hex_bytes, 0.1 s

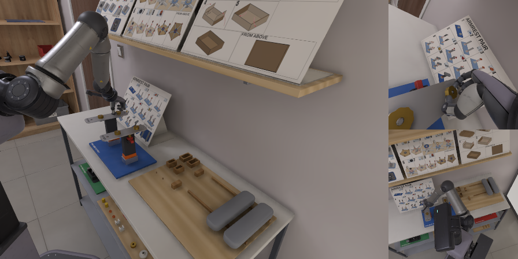R -354 483 1032, -1 100 1, 40 0 92, 10, tips 14 22 91, 15 54 92, 5 36 54, -8 33 49. Base. Camera 655, 3 47 88, 100 -5 0

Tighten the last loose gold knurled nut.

7FD7F28047F87FFACBFFF800800800800800800800800800800800800800800800
